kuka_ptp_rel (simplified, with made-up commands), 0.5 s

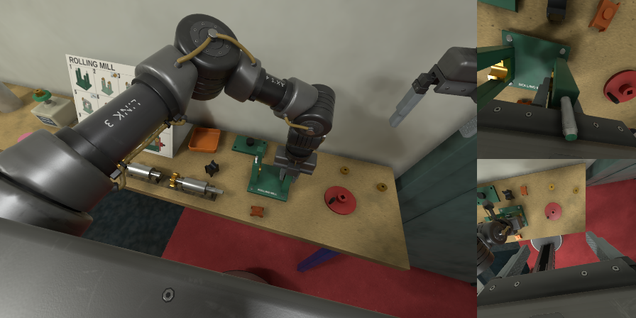R joints 139 36 -117 115 -78 37 164, 454 -269 1228, 0 0 -100, 0 -100 0, 110. L joints 96 -14 -117 79 -62 11 0, 480 -69 925, 0 0 -100, -7 -100 0, 27. Torso joints 800. Base. Head 12 54. Camera 122 15 1486, 57 12 -81, 21 -98 0

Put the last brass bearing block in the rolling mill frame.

L: PTP_REL {A1 -0.15, A2 -0.11, A3 -0.05, A4 -0.04, A5 -0.01, A6 -0.13, A7 0.06}
L: GRIP(41.7)
